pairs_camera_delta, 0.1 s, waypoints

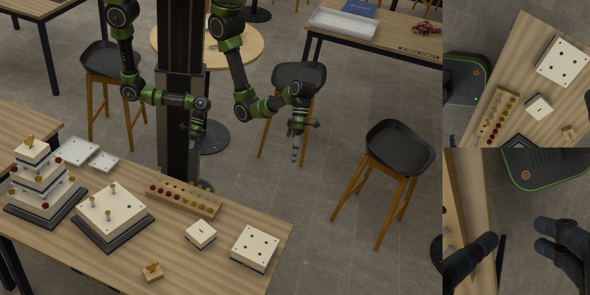R -130 7 2087, -8 75 66, 34 -60 72, 32, tips 0 -25 146, 12 24 146, -12 24 147. L 287 -6 1707, -8 75 66, -6 66 -75, 126, tips 0 75 145, 12 -74 147, -12 -74 147. Base. Camera 2293, 7 -75 -66

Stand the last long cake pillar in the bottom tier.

R: position x=+0 y=-2 z=+1 rotation rx=+0.1 ry=+0.1 rz=-0.1 grip=-1 thumb thumb_x=+0 thumb_y=+0 thumb_z=+0 index index_x=+0 index_y=-1 index_z=+0 middle middle_x=+0 middle_y=+0 middle_z=+0 | L: position x=+0 y=-2 z=+1 rotation rx=-0.1 ry=+0.7 rz=+0.6 | base forward=+16 left=-23 turn_left=-0.6
